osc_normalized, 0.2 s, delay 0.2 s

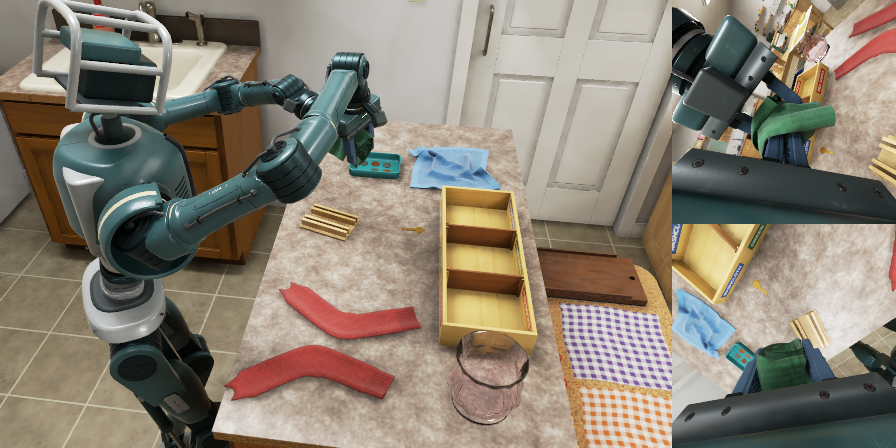R 516 -119 229, 19 9 -98, -89 -41 -21, 49. L 507 -98 246, 41 -88 -24, -32 11 -94, 4. Base. Camera 37 -1117 900, 31 72 -62, 92 -38 1

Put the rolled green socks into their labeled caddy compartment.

[0.008, -0.006, -0.001, 0.000, 0.000, 0.000, 0.29, 0.000, 0.000, 0.000, 0.000, 0.000, 0.000, 1.00, 0.000, 0.000, 0.000]
